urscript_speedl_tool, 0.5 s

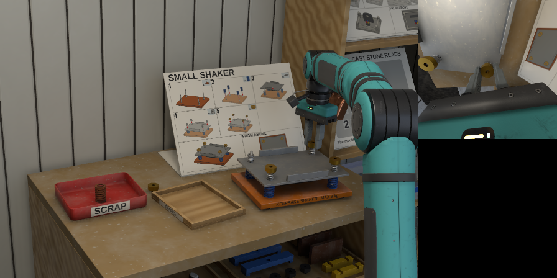R 317 656 1687, 0 100 0, -66 0 76, 27. Camera 762, 1 36 93, 100 -3 0

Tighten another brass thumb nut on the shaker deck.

speedl(in_tool([-0.001, -0.001, 0.001, 0.00, 0.00, 2.04]), a=5)
rq_move(252)
